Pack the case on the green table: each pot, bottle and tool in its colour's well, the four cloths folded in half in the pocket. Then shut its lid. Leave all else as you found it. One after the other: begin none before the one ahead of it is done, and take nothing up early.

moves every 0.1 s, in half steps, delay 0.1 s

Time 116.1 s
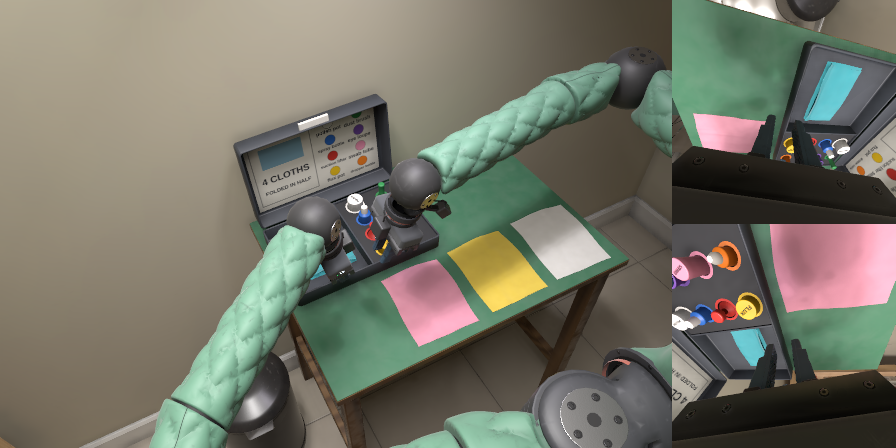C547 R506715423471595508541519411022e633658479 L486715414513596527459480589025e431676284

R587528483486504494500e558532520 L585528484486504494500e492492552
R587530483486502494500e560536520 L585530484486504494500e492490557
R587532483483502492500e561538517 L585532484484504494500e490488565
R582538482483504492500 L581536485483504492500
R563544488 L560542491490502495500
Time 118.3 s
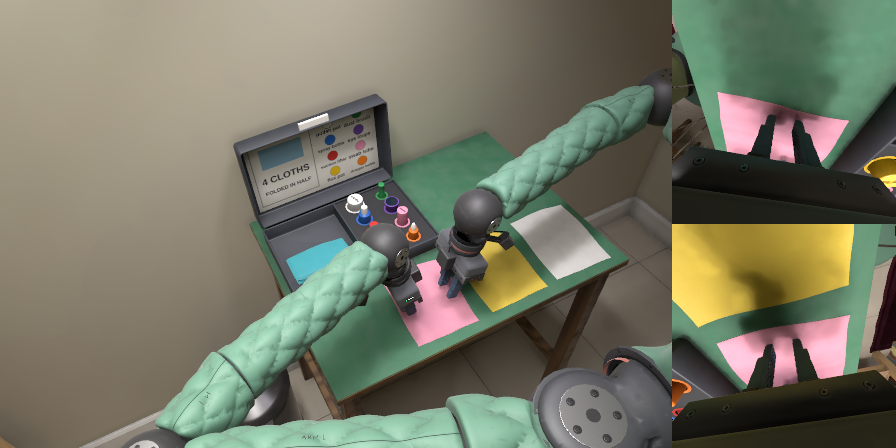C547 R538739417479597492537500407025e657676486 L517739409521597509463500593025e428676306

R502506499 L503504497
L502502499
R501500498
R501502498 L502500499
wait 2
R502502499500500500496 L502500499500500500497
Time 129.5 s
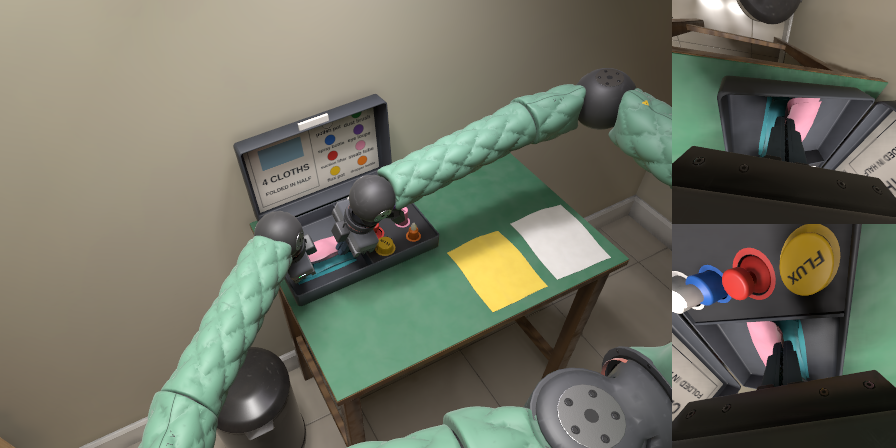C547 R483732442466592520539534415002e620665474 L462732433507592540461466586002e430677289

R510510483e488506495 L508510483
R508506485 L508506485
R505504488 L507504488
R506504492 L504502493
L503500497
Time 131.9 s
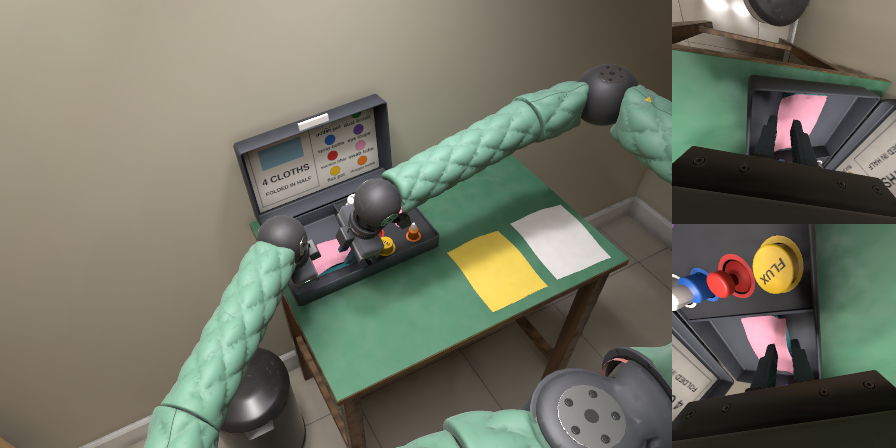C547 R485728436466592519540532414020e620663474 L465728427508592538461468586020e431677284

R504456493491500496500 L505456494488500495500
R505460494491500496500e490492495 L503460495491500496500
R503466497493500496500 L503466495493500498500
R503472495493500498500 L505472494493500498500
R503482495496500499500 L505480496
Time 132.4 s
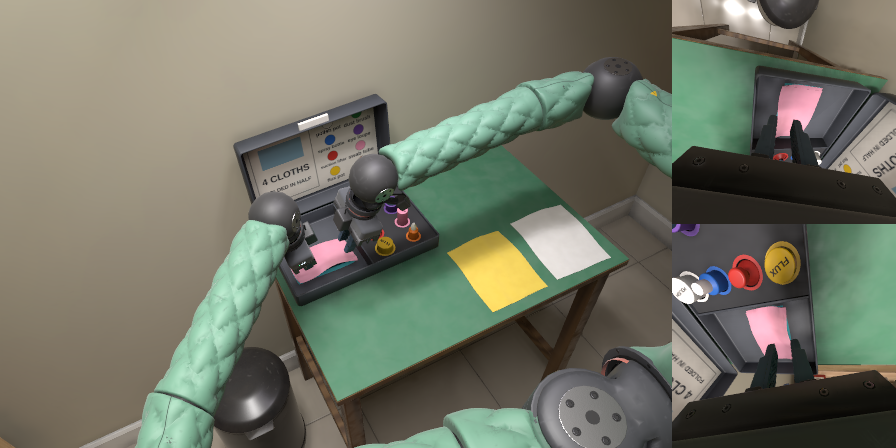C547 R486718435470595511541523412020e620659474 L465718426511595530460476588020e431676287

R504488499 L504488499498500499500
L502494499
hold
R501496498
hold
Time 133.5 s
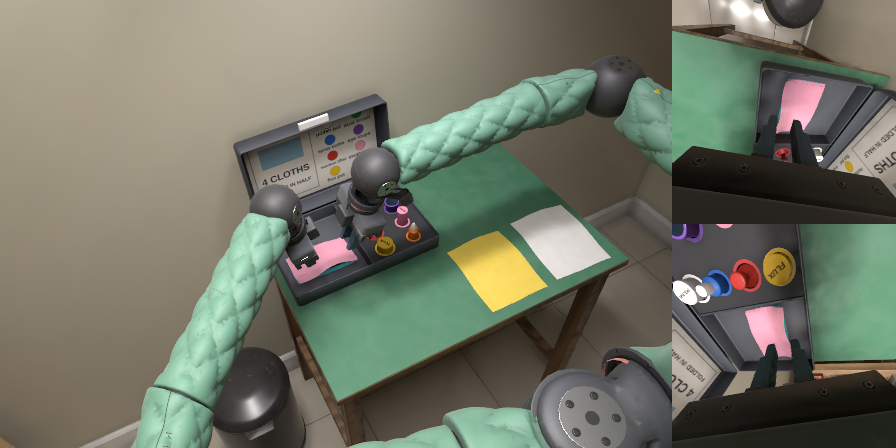C547 R488715434471595509541521411020e622659474 L468715425512595528459479589020e430675288

R566492485 L566492485
R578492481500500500503e549498519 L580492481500500500503
R586492479e556494519 L586492479
R587494479e558498519 L588494480
R589498484498500499500e559506518 L587498485498500501500e496490537
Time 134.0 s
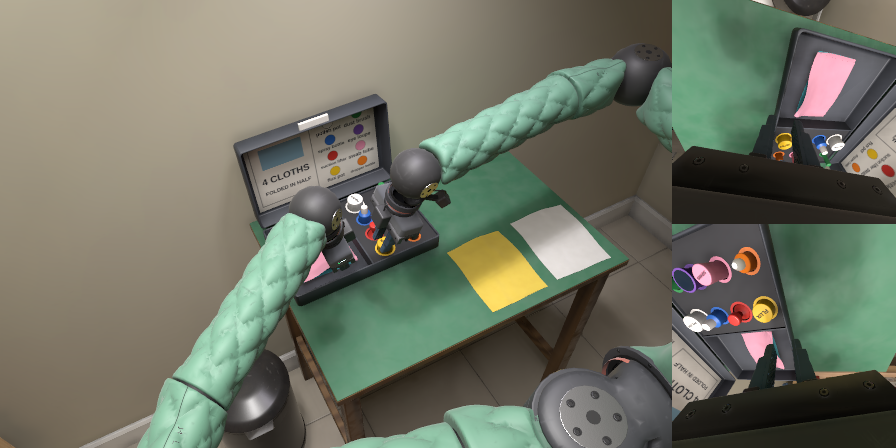C547 R507714430470595510541522411023e635657479 L486714421512595528459479589023e430675291

R587502491495500497500e564510519 L587502491496500499500e494486550
R587508499493500496500e568514518 L589504499495500497500e493484562
R586512502493500496500 L586510502493502496500
R587514506493500496500 L585512504493502496500
R588514508493502496500 L585514506493500496500
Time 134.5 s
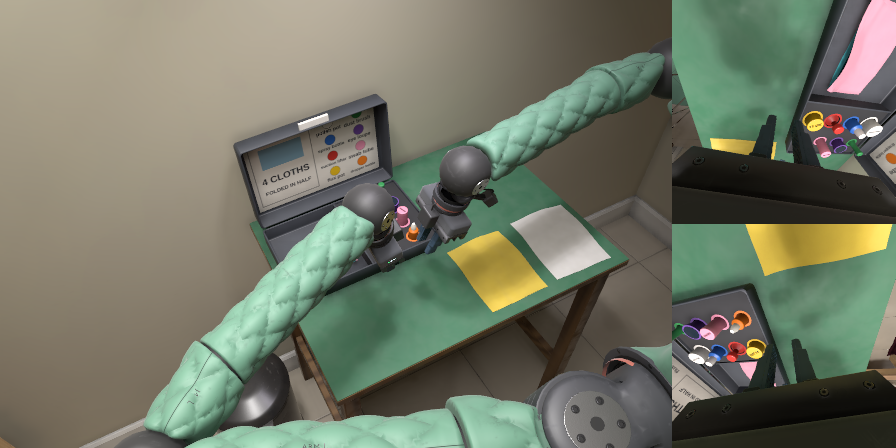C547 R529716430473596505541517410023e654658484 L509716420514596524459483590023e428671304

R586516508493502496500 L586514508493500496500
R585516506493500496500e575522507 L586514508493502496500
R585514506491500496500e583518505 L586514508493502496500
R585514506491500496500 L586514508493500496500e512486599
R586514508493500496500 L585516506491500496500e515486600
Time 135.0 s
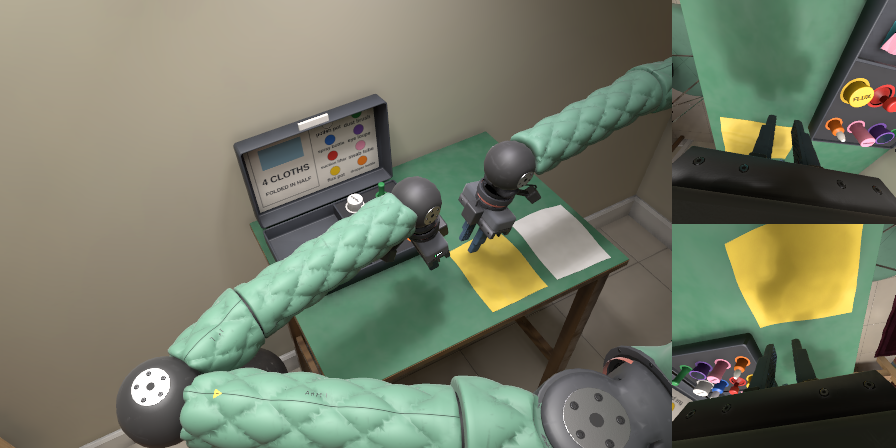C547 R552721432475597498541509409023e676662487 L531721423517597517459491591023e428668327

R586516508493500496500 L586516508491502496500
R583520507493500496500 L584518509493502496500
R579526506493502496503 L577524507493500496503
R562534505494502495500 L559534503
R540542503 L538542503498500499500e517516551
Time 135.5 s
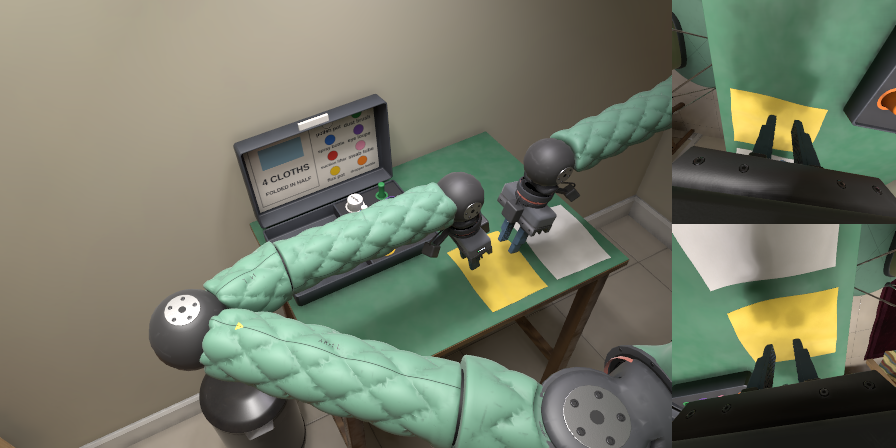C547 R573727435479597492540501408026e699668486 L552727426520597510460499591023e433666354

R519544501 L519544501
R506536498500500500500 L506536498
R501524498 L501524498
R501514498 L502512499
L504504499
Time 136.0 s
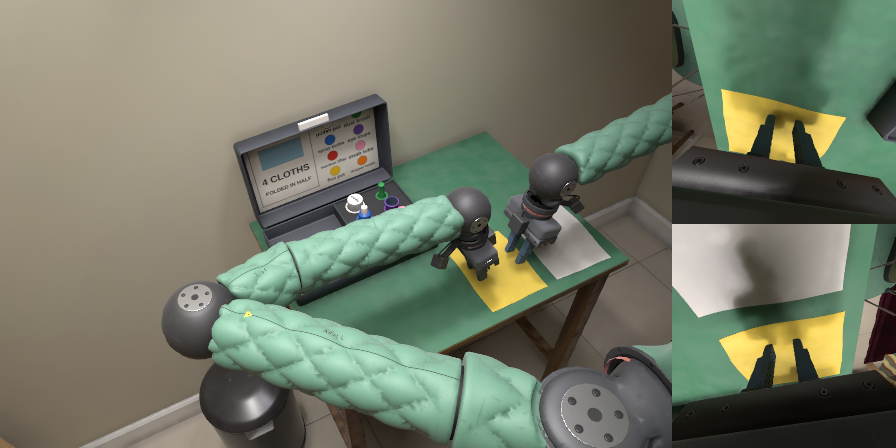C547 R576737435480597491540500408026e704675486 L555737426521597509460500592026e435670360

hold
hold
hold
R502498499
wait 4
R502498499
hold
hold
R502500499 L502498499
L502500499
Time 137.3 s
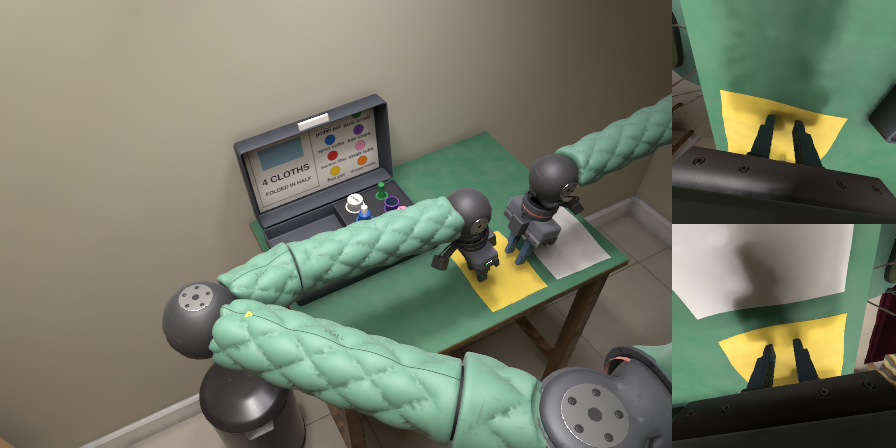C547 R576737435479597491540500408026e704676486 L555737426521597509460500592026e435670360

R502504499 L502504499
R502506499 L502506499
R502508499 L502508499
R502508499 L502508499
R501506498 L502506499
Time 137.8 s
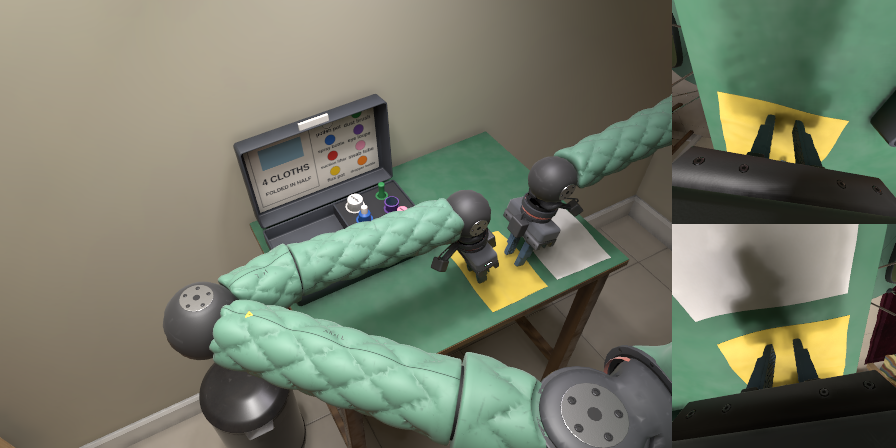C547 R576739436479597491540500408026e704677486 L555739426521597509460500592026e435671361

R501504498 L502504499
R501502498
L502500499
R502502499
hold
hold
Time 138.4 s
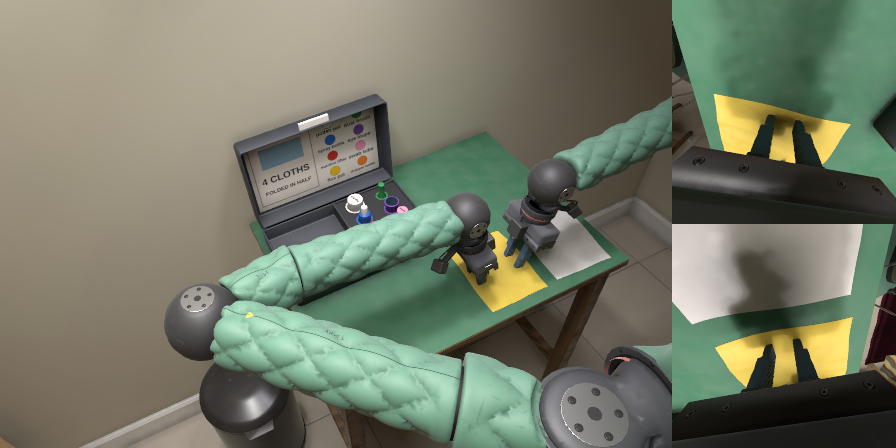C547 R576740436479597491540500408026e704678486 L555740426521597509460500592026e435672361

R502502499500500500495 L502500499500500500495
hold
hold
hold
R502500499500500500496 L504500499500500500496
Re498498501
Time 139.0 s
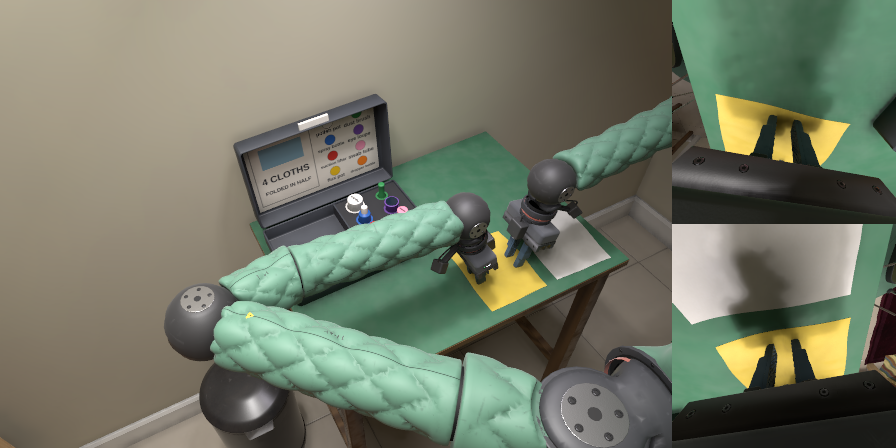C547 R576740436480597491540500408019e704678486 L555740426521597509460500592018e435672361

hold
hold
hold
R502500499501500502495 L501500498500500500495
hold
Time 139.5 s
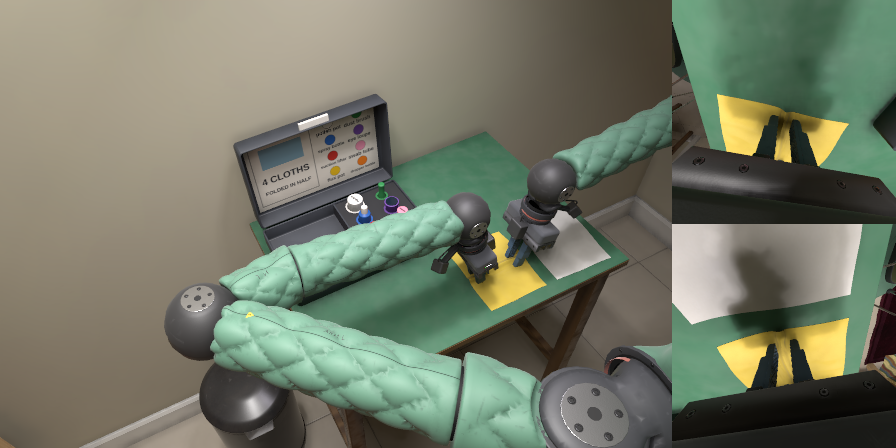C547 R576740436480597491540500408014e704677486 L555740426521597509460500592013e435672361

hold
hold
R502502499500500500493 L502500499500500500493
R502502499500500500493 L502500499500500500493
L502500499500500500495
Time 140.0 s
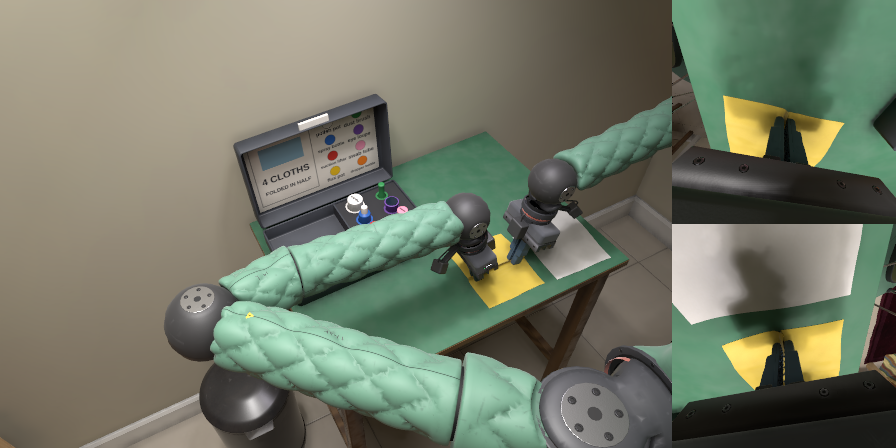C547 R576740436479597491540500408005e705677485 L555740426521597509460500592004e435672361

hold
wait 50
R502498499 L502498499
R502496499 L502494499
R502490499500500500495 L502488499
R501482498 L504482499
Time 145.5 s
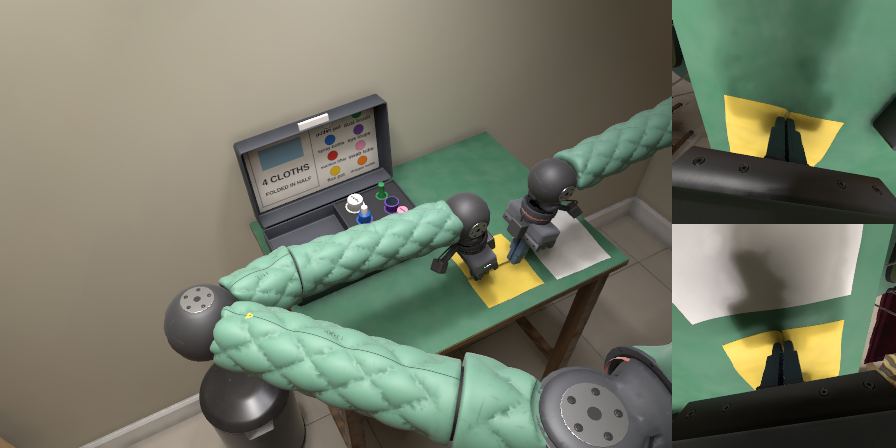C547 R576740436479597491540500408004e705677485 L555740427521597509460500592002e435672361

R501476498 L503476497
R501472498 L503474497
R502470499 L502470499e506484505
R502470499 L502468499
R502474499 L502474499
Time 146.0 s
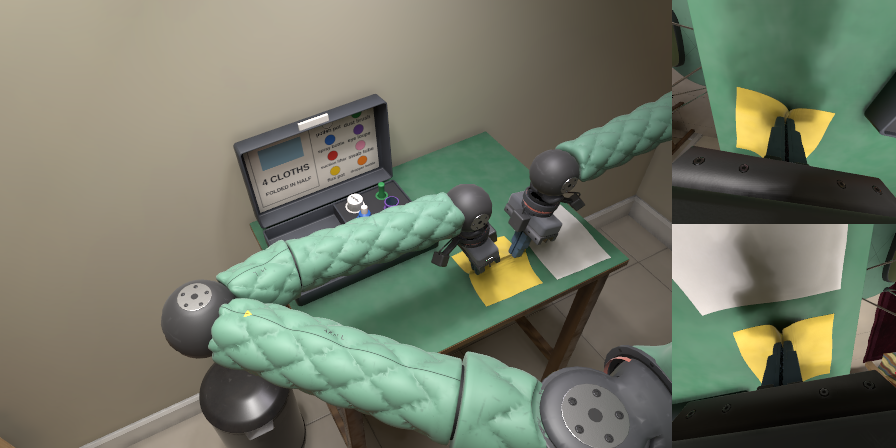C547 R576734436479597491540500408002e705674485 L555734427521597509460500592002e435669360

R501482498 L503484497
hold
L502496499
R502498499
hold
hold
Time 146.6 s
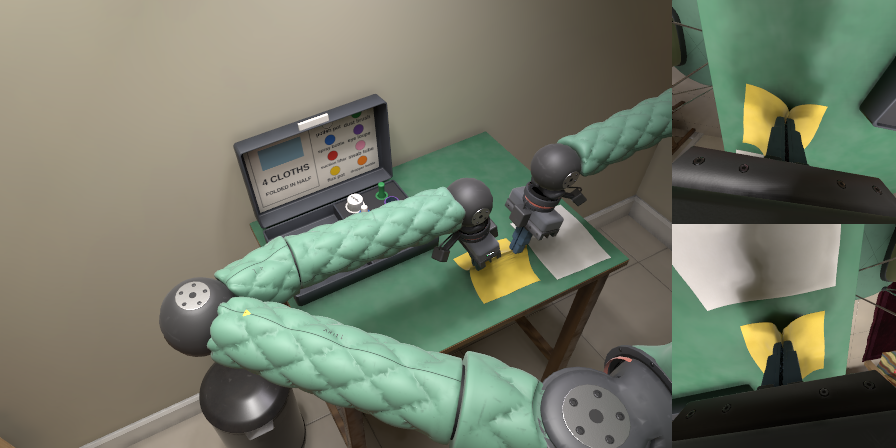C547 R576731436479597491540500408002e705672485 L555731426521597509460500592002e435667360

R502492499 L502492499
R502486499 L502486499
R502476499 L502474499
R501464498 L503464497
R501450498 L504450499
R499442498e499466498 L501442498
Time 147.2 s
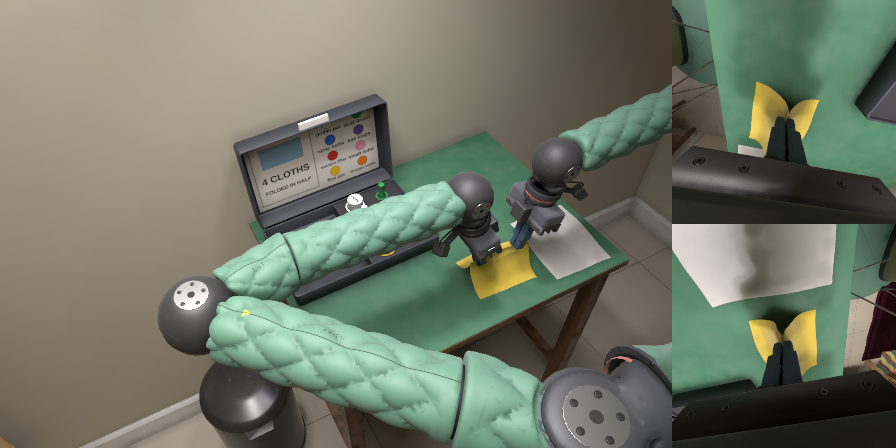C547 R576727436479597491540500408002e705670485 L555726426521597509460500592002e435665359

R488436495e485462500 L488436495
R474438491502500499500 L472438491501500502500
R454456484502500501500 L454456486502500501500
R438476481502500501500 L438476481502500501500e477502421
R429488479504498501500 L431488478502500501500
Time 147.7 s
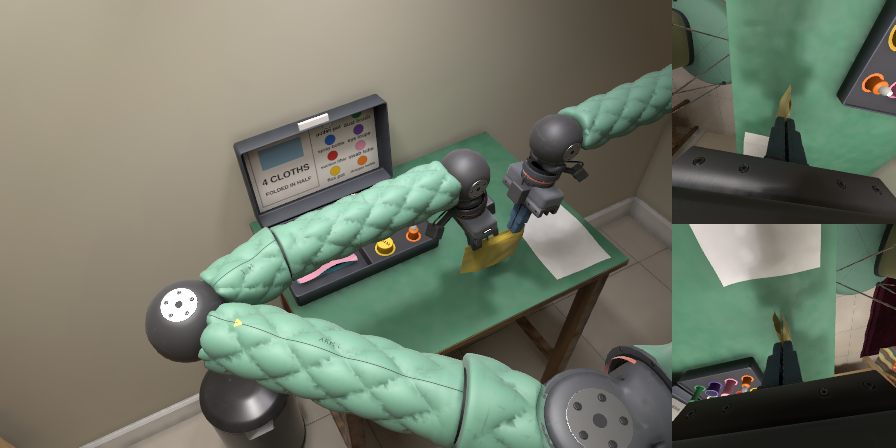C547 R571712434479597492540501408002e698660486 L550712425520597510460499592002e433661351

R431490478505498503500 L433490478503498503500
R432492480 L431492478503498503500
R434492480503500503500e421494500 L431492478503500503500
R431492478e420490498 L432492480504500501500
R431492478505500503500 L433492478504500501500
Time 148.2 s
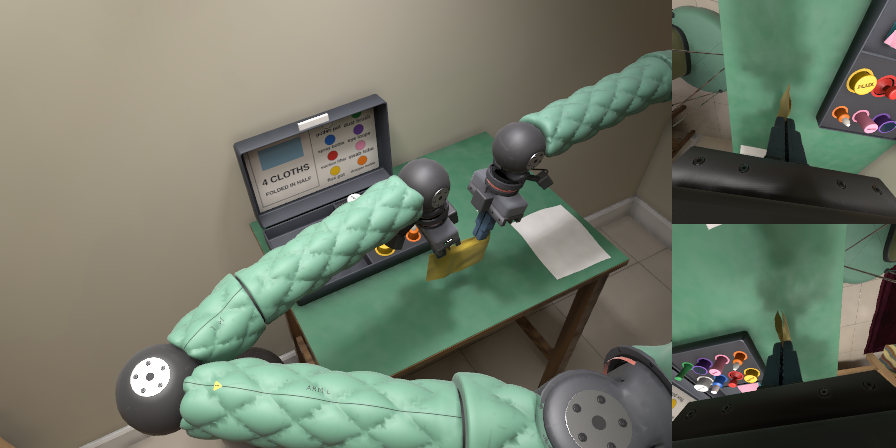C547 R552711429478597494541504409002e677657486 L531710419519597513459496591002e428664328

R431492478 L431492478503500503500
R432492480503500503500 L432492480503500503500
R432492480503500503500 L432492480
R431492478505500503500e423492487 L431490478502498501500
R431490478e422488483 L431490478505498503500
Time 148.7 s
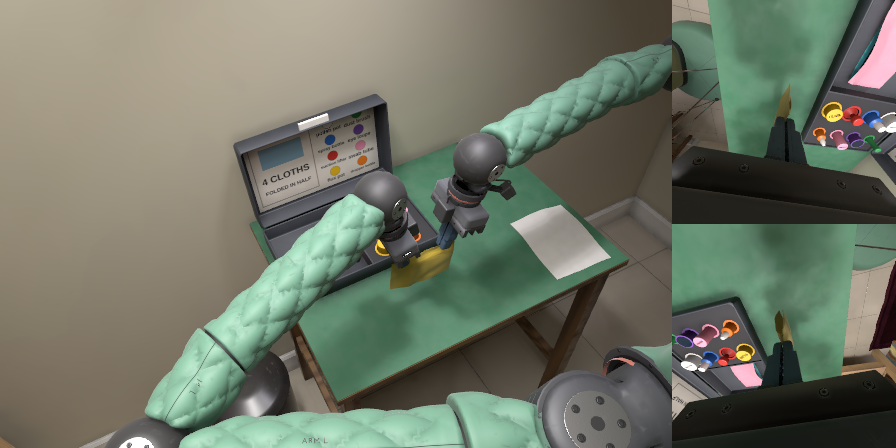C547 R533709423477597497541507409002e657655484 L512709414518597516460493591002e428670305

R431490478505500503500 L431490478
R431492478 L431492478503500503500
R432492480503500503500 L432492480
R432492480503498503500 L432492480502500501500
R430492483505498503500 L432490480504500501500
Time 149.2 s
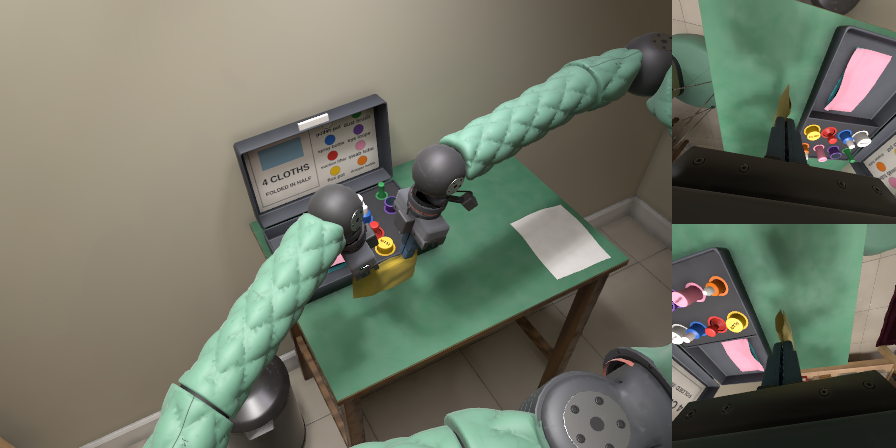C547 R514708418475597500541510409002e638652479 L494708408516597519459489591002e431675287

R431492491e429496473 L430492489505500503500
R433492505505500503500 L433492505505498503500
R441494528507500504500 L441494528506498505500
R451496546510500505500 L449496546508500506500
R461496559510500505500 L461496559510500505500
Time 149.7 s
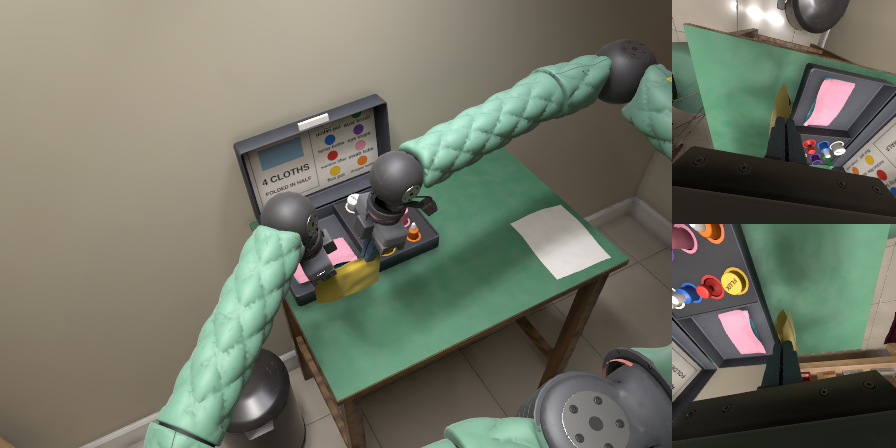C547 R496707417474596504542515410002e623650473 L475706408515596523459485590002e433677277

R469496563508500506500 L469496565509500504500
R471496565508500506500e491506496 L474496566510500505500
R474496566509500504500e488502495 L474496566510500505500
R472496567509500504500e484508494 L472496567509500504500
R472496567509502504500e486510496 L472496567509500504500
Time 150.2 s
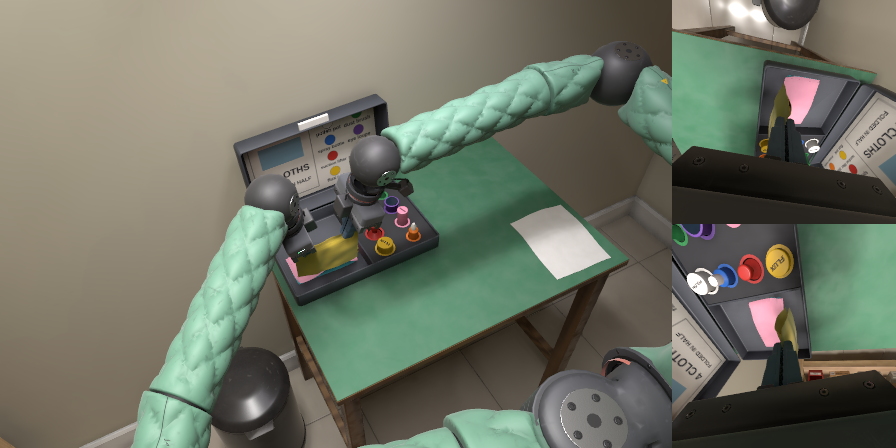C547 R486707434470595511541523412002e621650472 L466706425511595530460477589002e430675288

R472498569510502505500e484510494 L472498567509498504500
R474496566510500505500e484512494 L474496566510498505500e494486550
R475498564507500504500e482518495 L475498564508500506500
R479500556507500504500e482516495 L478498559507500504500
R484510544e482518495 L483512542507500502500
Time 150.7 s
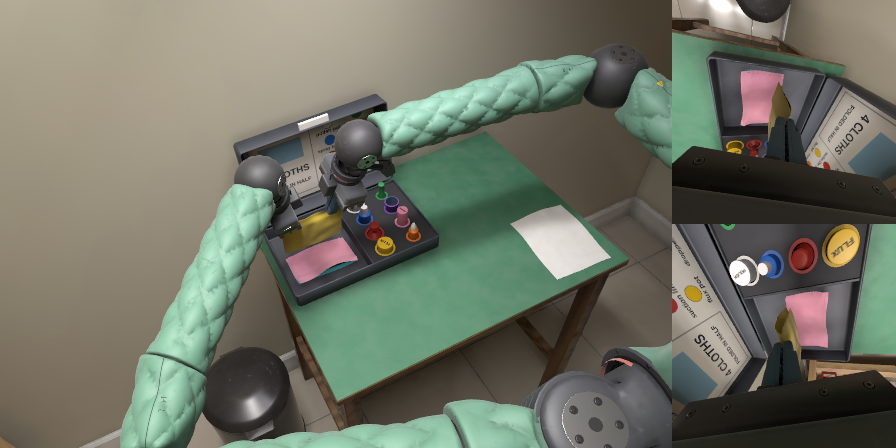C547 R478707452467593518540531413002e619651472 L458707442508593537461469586002e428672300

R488522529505500503500 L488522529
R493526512 L494524514
R499524504 L499522504
R504516499 L504516499
R504508499 L504508499
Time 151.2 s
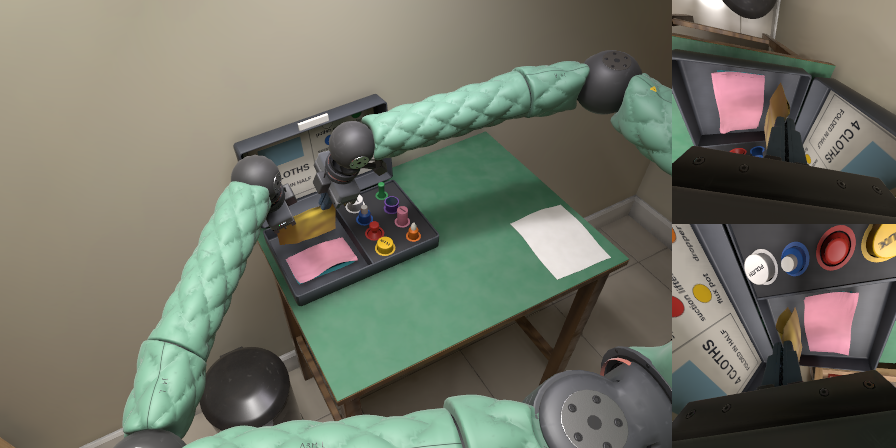C547 R475713459466592521539534415002e618655472 L454712450507592539461466586002e428672304

L503502497
hold
hold
hold
hold
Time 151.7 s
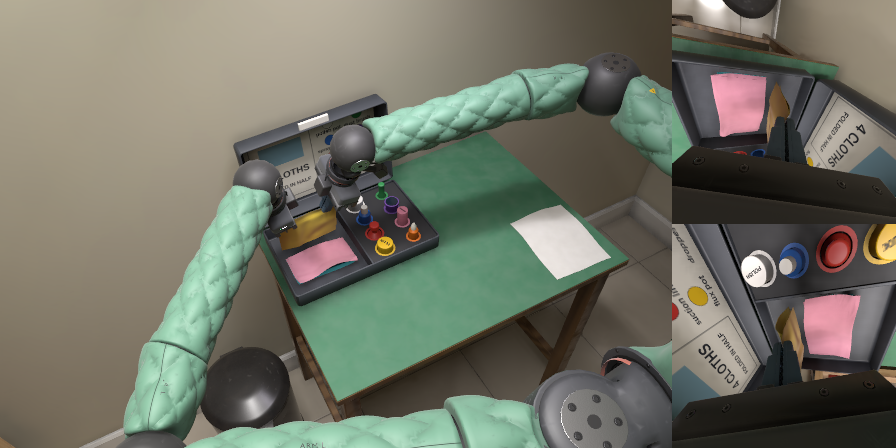C547 R475714459466592521539534415002e618656472 L454714449507592539461466586002e428672304

hold
hold
hold
hold
hold
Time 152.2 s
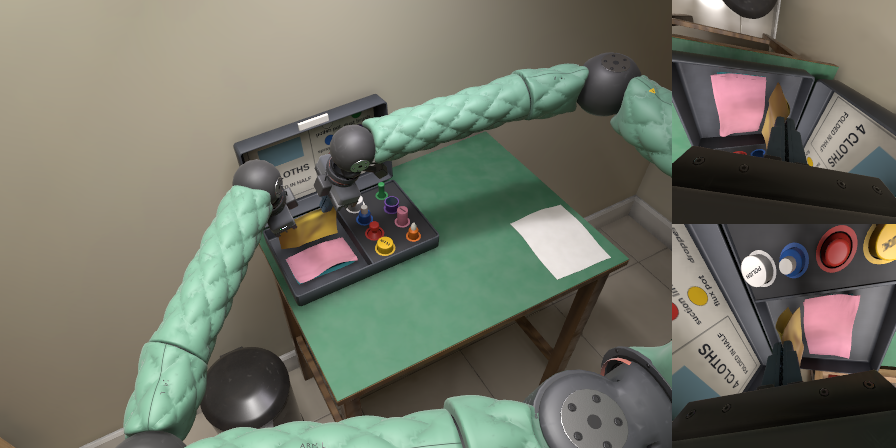C547 R475714459466592521539534415002e618656472 L454714449507592539461466586002e428672304

R503500497 L502498499
R503504497 L502502499
R503510497 L504508499
R503514497 L505514496
R504518493 L506518492
R507518488 L505518488
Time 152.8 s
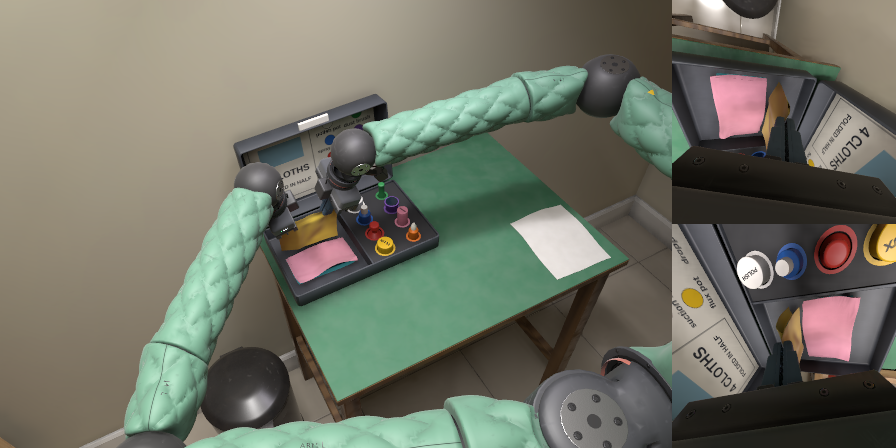C547 R475717459466592521539534415002e618657472 L454716449507592539461466586002e428673304

R508514483 L508516483
R511512480 L511512480
R511510480 L513510480
R513510480e493508498 L512510478
R512510478 L510510478
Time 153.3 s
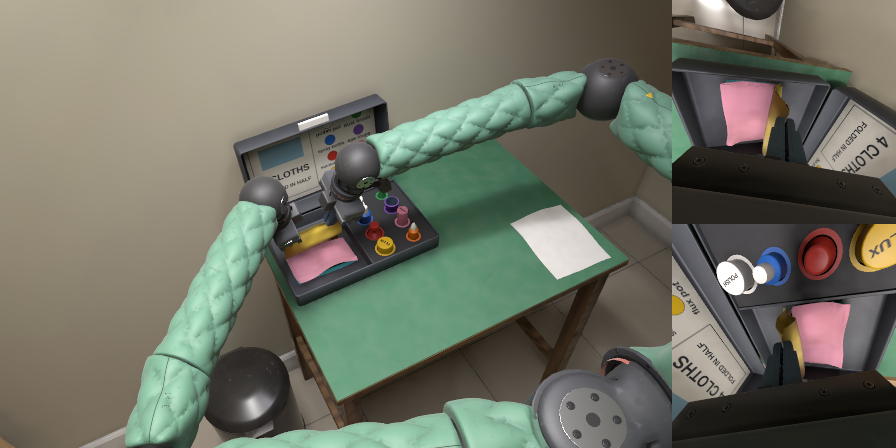C547 R477721455466592521539534415002e619659473 L456721445507592540461466586002e428674300

R512510478 L510510478
R510512478 L510510478
R511512480 L513512480
R511512480 L513512480
R511510480 L511510480
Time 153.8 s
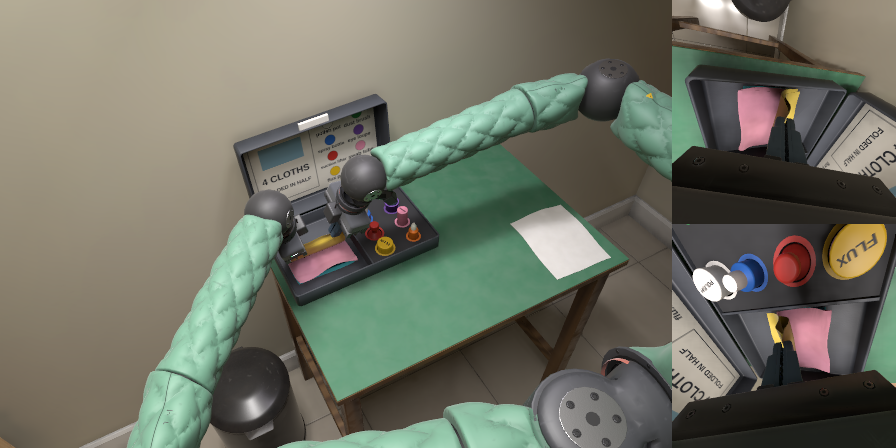C547 R479725450466592521539534415002e619660473 L459725440507592540461466585002e429676295

R510510478 L508510479
R510512478 L510512478
R511512480 L511512480
R511512480 L511512480
R511512480e491508496 L511512480
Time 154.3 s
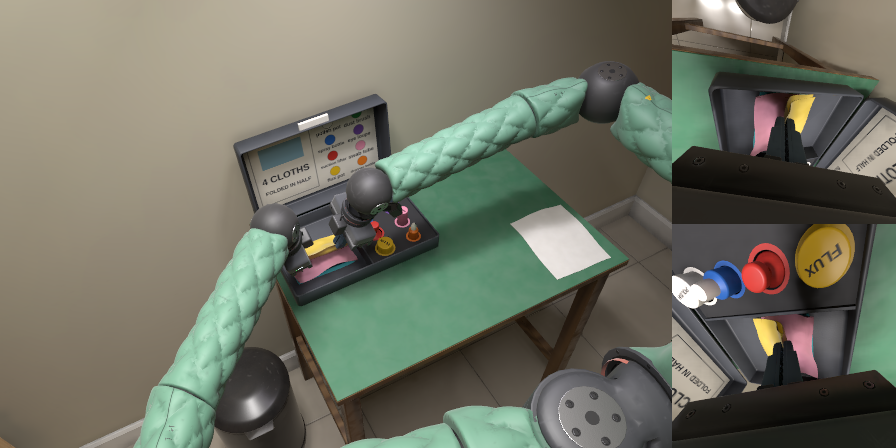C547 R481729445466592521539534415002e619661473 L461729435507592540461466586002e430677290

R511512480 L511512480
R511510480 L511510480
R509510481 L510508483
R508508485 L508506485
R507506488 L507506488
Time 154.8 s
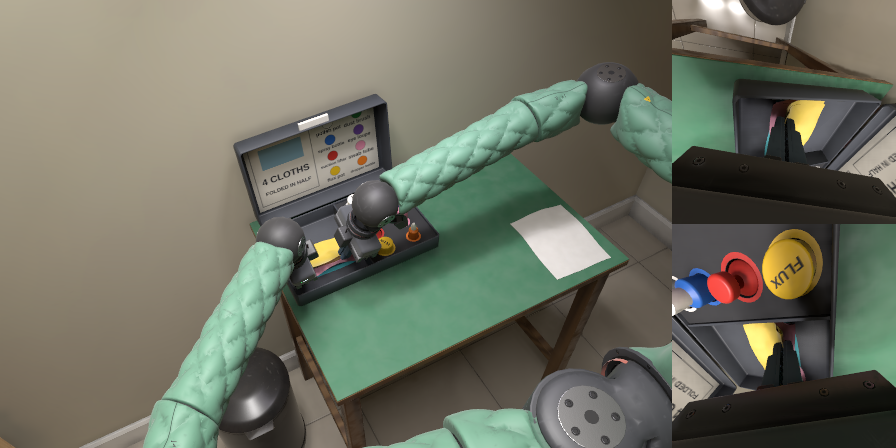C547 R484733440466592521539534415002e619662473 L463733430507592540461466585002e431678286

R506502492 L506502492
L505500494
R503498497
hold
hold
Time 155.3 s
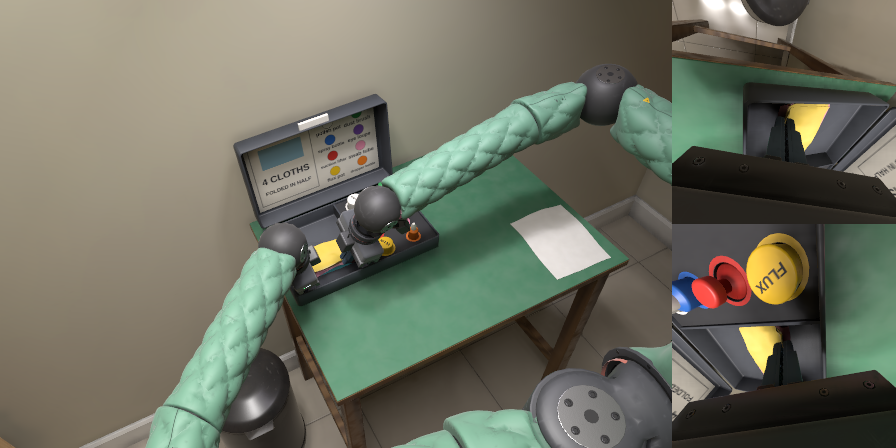C547 R485734438466592521539534415002e619663473 L464734428507592539461466586002e431678284

hold
R502496499500500500518 L502496499501500502518
hold
hold
hold
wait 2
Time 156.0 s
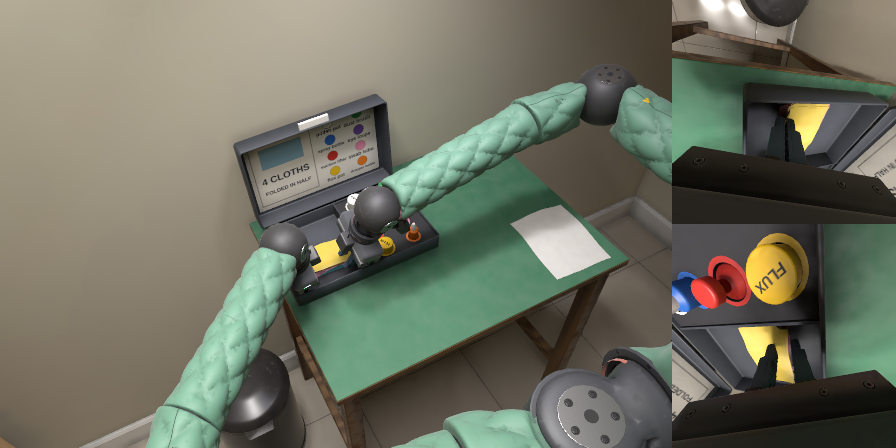C547 R484734438466592521539534415020e619663473 L464734428506592540461466586004e431678284

hold
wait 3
R503492497 L503492497
R503486495 L505486494
R504478493 L506478492
R507470490 L507470490
